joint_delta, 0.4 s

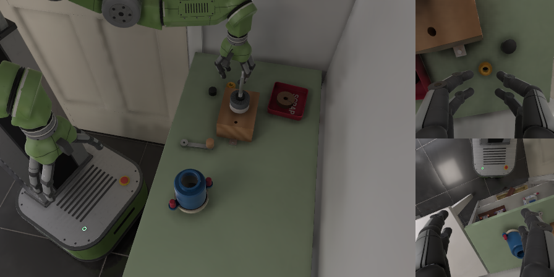R joints -17 -46 87 77 106 164 33, 373 -108 236, 0 0 -100, 0 100 0, 126, tips 18 -74 147, 18 74 147, -18 74 147, -18 -74 147. L joints 36 7 39 45 145 109 115, 463 470 46, 0 0 -100, -99 -10 0, 40, tips 19 28 147, 18 -28 146, -18 -28 147, -18 28 146. Torso joints 758. Base. Camera 824 -256 918, -29 45 -84, 85 53 0

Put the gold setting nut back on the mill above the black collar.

L500507488495506489505499t500500500i500499500m500500500r500499500 B500500500
